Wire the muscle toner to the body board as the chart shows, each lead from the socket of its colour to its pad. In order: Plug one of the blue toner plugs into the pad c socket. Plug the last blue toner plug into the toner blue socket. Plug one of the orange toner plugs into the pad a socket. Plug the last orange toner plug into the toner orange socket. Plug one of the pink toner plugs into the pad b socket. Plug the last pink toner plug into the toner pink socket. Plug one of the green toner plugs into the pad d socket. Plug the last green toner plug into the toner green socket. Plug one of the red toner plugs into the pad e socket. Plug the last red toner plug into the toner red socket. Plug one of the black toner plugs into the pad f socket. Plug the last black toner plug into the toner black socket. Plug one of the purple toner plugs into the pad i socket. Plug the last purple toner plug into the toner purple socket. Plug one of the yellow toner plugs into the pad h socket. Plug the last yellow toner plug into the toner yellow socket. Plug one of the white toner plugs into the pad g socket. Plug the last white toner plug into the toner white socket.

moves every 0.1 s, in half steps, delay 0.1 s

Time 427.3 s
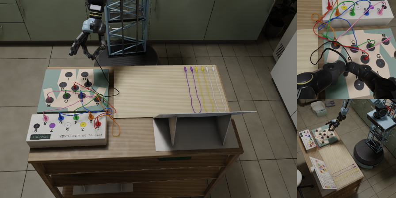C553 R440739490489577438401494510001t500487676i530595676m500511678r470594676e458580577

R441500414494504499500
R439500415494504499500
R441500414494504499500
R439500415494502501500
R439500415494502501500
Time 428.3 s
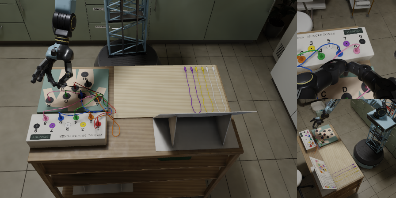C553 R406739442486572432402497518001t500487676i530595676m500511678r470594676e434606565

R444502416494502501500
R446508420494502501500
R452516429494502499500
R459526438494502499500
R465534447
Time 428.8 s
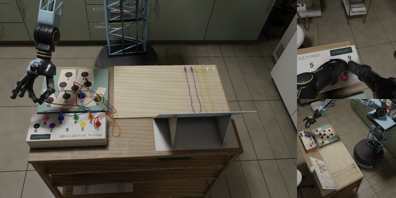C553 R391741421485570430402499520001t500487676i530595676m500511678r470594676e424626559

R474540456496502501500
R481544469
R488542478
R491536485
R496530488
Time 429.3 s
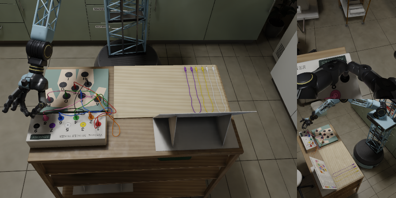C553 R384752411484569429402499521001t500487676i530595676m500511678r470594676e421643554

R497520492
R499510496
R500504500
hold
hold
